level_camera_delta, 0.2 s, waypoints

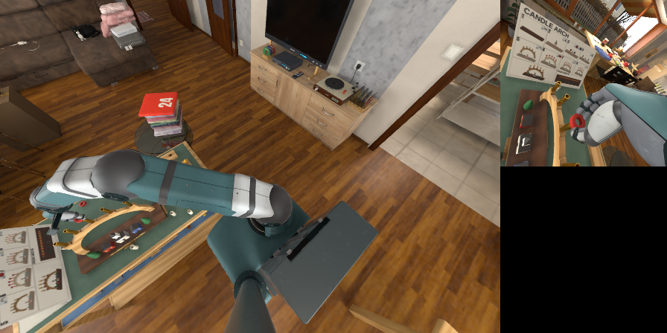R -671 660 149, 2 100 0, -100 2 4, 25, tips 15 26 124, 24 67 126, 6 65 125. Base. Camera 1711, 0 87 50, 100 0 0

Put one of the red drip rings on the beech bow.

R500506499500499500485t501511498i499494499m500494498 B500500500
